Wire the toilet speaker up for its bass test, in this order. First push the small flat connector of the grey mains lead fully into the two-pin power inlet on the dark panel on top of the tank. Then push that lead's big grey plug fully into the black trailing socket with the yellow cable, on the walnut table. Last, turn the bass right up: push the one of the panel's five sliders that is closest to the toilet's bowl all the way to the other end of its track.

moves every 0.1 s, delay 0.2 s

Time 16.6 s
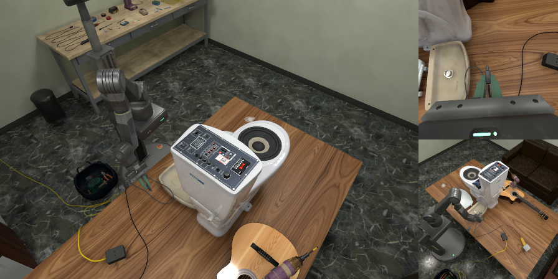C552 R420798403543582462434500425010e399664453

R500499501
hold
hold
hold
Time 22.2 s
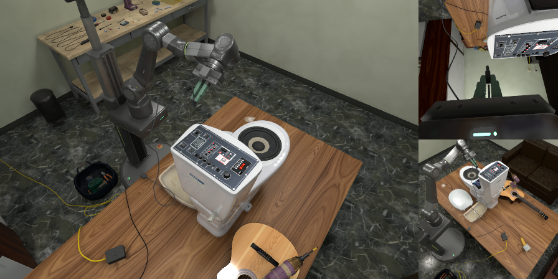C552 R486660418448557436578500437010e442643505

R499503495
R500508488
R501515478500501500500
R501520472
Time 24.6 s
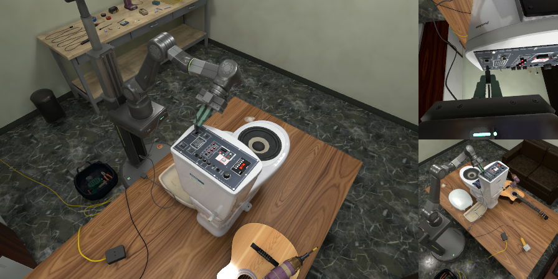C552 R489677402447557437577500436010e448650495

R499504502
R499509502
R499509501
R499507500
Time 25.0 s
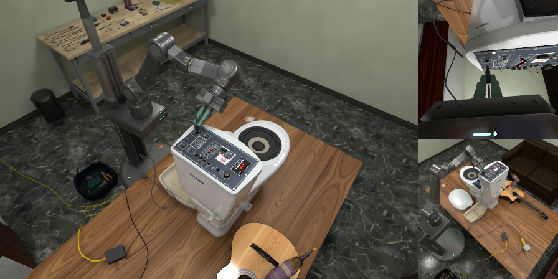C552 R489678403447557437577500436010e448650495

R499506501
R499505501
hold
hold
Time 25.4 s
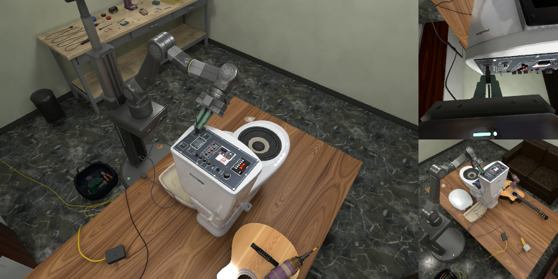C552 R489681403447557437577500436010e448649496

hold
R499508500
R499511500502501499500
R498514500503500498500
R498517499504500498500
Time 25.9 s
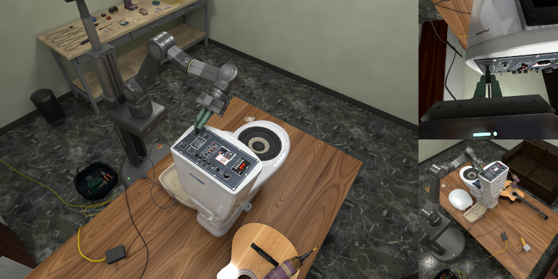C552 R489681403447556436577499436010e448650496

R498520499
R498523498
R498523498506501500500
hold
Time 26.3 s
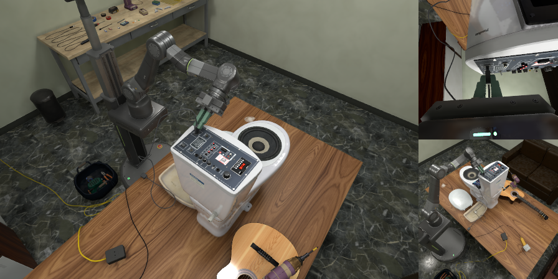C552 R489681403449556435577497436010e448649496

hold
hold
hold
hold
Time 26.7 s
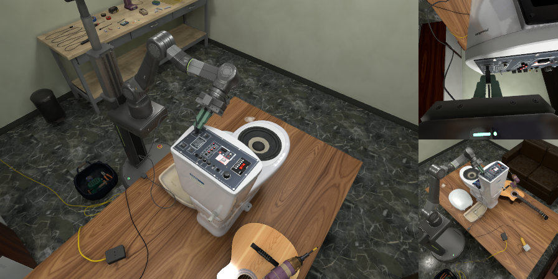C552 R489681403449556435577497436010e448649496

hold
hold
hold
R498522498
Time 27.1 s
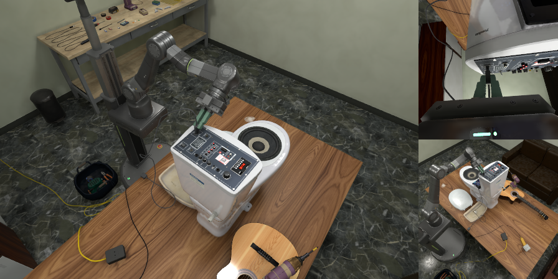C552 R489681403449556435577497436010e448649496

R499516499505500500500
R499510499504500501500
R499503500
R499497500502501501500
R499496500
hold
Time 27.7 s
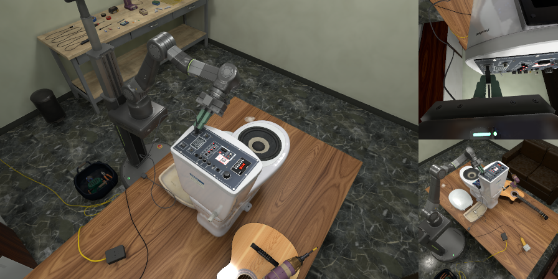C552 R489681402448557437577500436010e448650496

R498499501
R498501501
R499503501
R499504501
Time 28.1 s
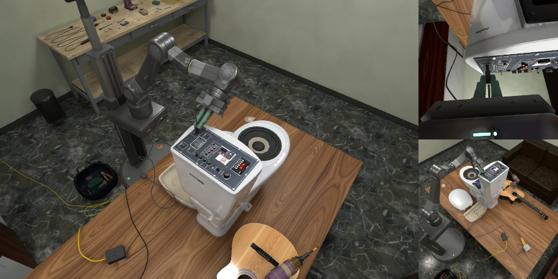C552 R489680402447557437577500436010e448650495

R499504501
R499504501
R499504501
hold
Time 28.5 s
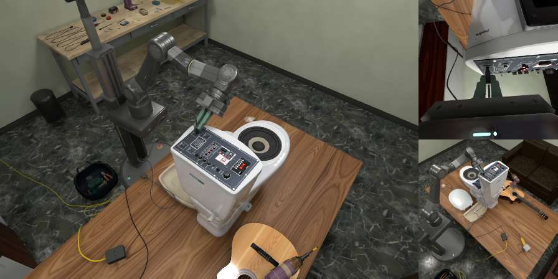C552 R489682402447557437577500436010e448650495

R499503500
hold
hold
hold
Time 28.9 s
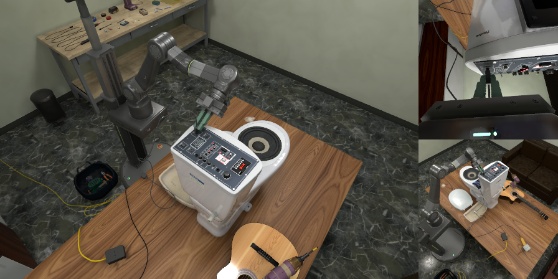C552 R489682402447556437577500436010e448650495

hold
R499505500
R499508500502500499500
R498510500
R498512499502500498500
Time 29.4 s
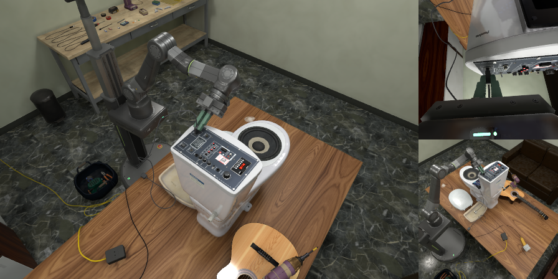C552 R489682402447556437577500436010e448650495

R498513499503500498500
R498512499
R498513499
hold
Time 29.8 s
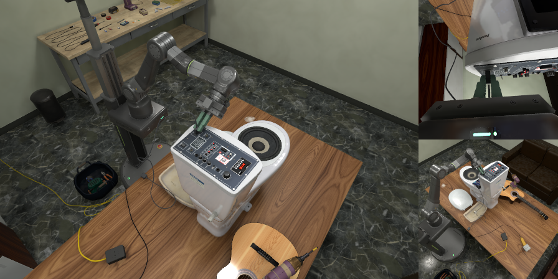C552 R489684402448557437577499436010e448650495

hold
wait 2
R498508499503500500500
R499504500
R499501500502500500500
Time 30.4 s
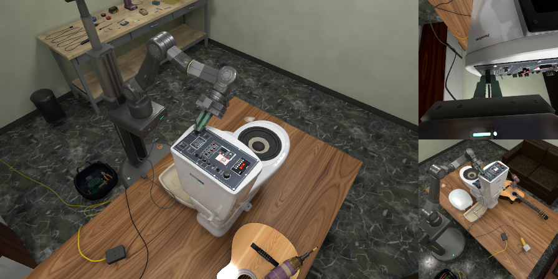C552 R489684402448557436577499436010e448649495

R499498501500500500500
R499498501500500500500
hold
hold
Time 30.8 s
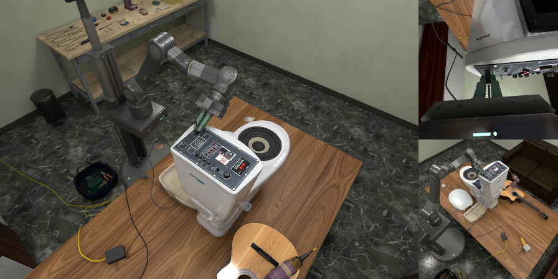C552 R489684402447557437577500436010e448650495

R499499501
R499500501500500500526
hold
hold
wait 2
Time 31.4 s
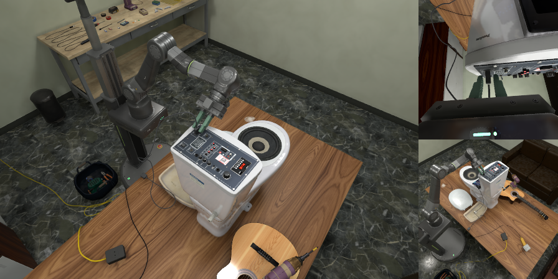C552 R489684402447557437577500436034e448650495

hold
R503495506
R508489513
R511483524
R509480533499499500505
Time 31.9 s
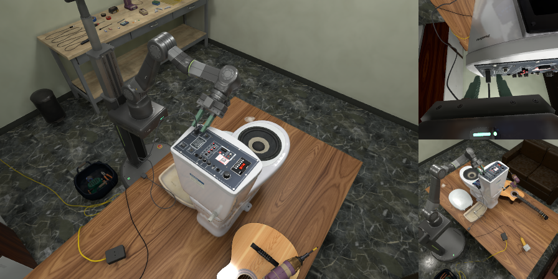C552 R490683404447557437577500436036e449650496

R490487540500494500500
R469499543501490499510
R456505543501489495500
R456510540501489491505
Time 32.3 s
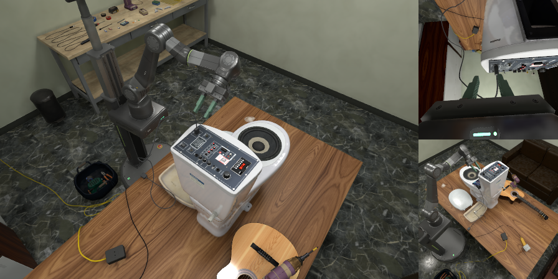C552 R490677419451557434581500441046e444644504

R457516537501489488500
R457520535501490485503
R456526532502492483500
R457532528503494482500
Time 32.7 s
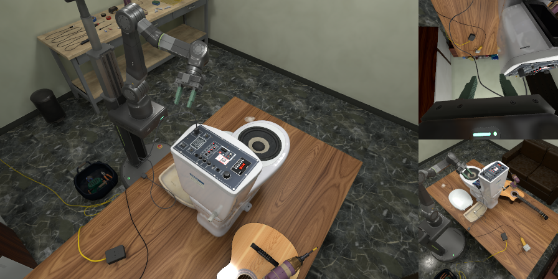C552 R470682436473563427589487456054e413630521

R460539522504497481500
R463545517505500481500
R466550511507504481500
R469553507509507481500
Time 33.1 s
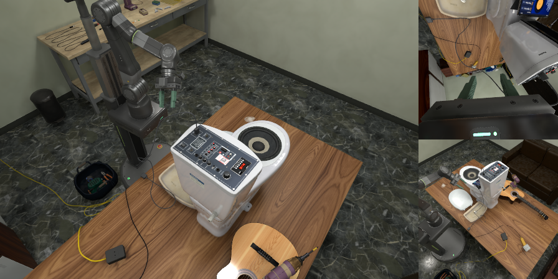C552 R452698447497570429585464461054e384629534

R472555504510510482500
R472555503510513482500
R472555502511515482500
R472554502512517483500
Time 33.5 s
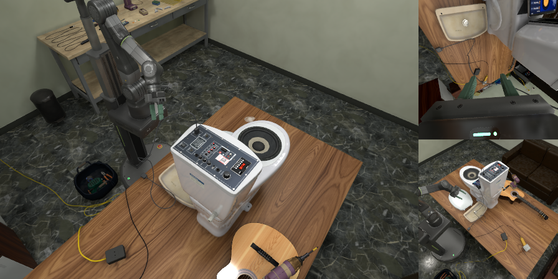C552 R438721449510578438566448446054e377630542

R473553502513517486500
R474552503512514488500
R475549502511512490500
R476545502510510492500
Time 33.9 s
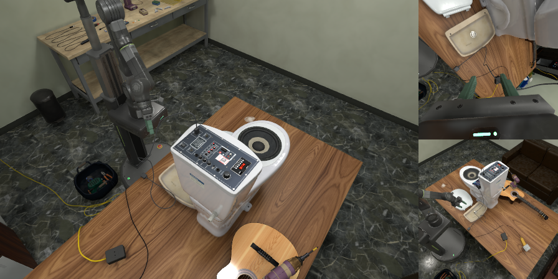C552 R426745450516585450536447423054e388628537

R478543501510510493500
R479544501511510493500
R480546498511512492500
R481548497511514491500
